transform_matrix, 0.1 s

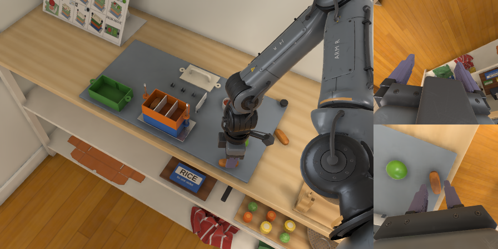R 57 -517 905, 0 0 -100, 34 94 0, 38. L 384 -75 891, 0 0 -100, 0 -100 0, 94. Base. Camera 360 -93 1794, -20 -53 -82, -95 32 2
right matrix: -0.940 0.341 0.000 0.057 0.341 0.940 0.003 -0.517 0.001 0.002 -1.000 0.905; gripper: 0.038
left matrix: 1.000 0.000 0.000 0.384 0.000 -1.000 0.000 -0.075 0.000 0.000 -1.000 0.891; gripper: 0.094
base: 0.000 0.000 0.000

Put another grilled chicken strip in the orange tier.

right matrix: -0.942 0.335 0.000 0.058 0.335 0.942 0.001 -0.518 0.001 0.001 -1.000 0.886
left matrix: 1.000 0.000 0.000 0.385 0.000 -1.000 0.000 -0.075 0.000 0.000 -1.000 0.892
